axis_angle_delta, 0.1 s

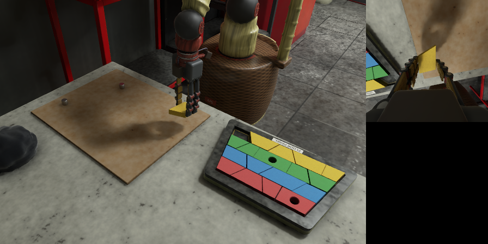R 493 92 98, 1 0 -100, -16 -99 0, 50. Base. Camera 1138 609 709, -60 -49 -64, -65 76 2

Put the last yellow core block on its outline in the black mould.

position: -0.7 2.0 0.6; rotation: 0.02 0.01 1.00 9.5; gripper: 4.4
base: 0.0 0.0 0.0
